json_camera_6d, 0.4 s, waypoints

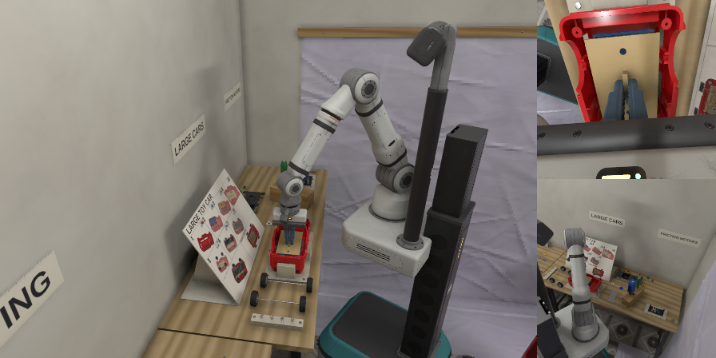R 74 214 1296, 2 89 45, -99 -6 16, 5. Camera 867, -2 -89 -45
{"arm": {"position": [0.074, 0.214, 1.296], "rotation": [-0.169, 0.449, -0.877, -0.985, -0.058, 0.160], "gripper": 0.005}}

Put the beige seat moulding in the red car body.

{"arm": {"position": [0.075, 0.239, 1.309], "rotation": [-0.169, 0.450, -0.877, -0.985, -0.058, 0.161], "gripper": 0.002}}
